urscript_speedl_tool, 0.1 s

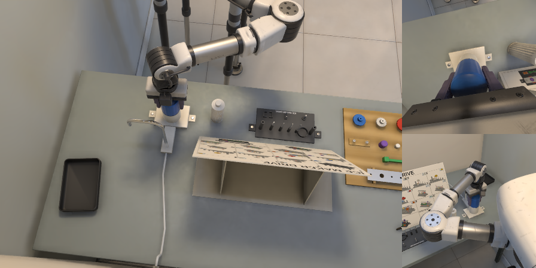R -90 958 471, 1 100 -1, 100 -1 -8, 59. Base. Camera 1901, 0 93 36, 100 0 0

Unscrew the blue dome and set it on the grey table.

speedl(in_tool([0.000, 0.000, 0.000, -0.01, 0.02, -1.03]), a=5)
rq_move(142)
set_base([0.000, 0.000, 0.00])
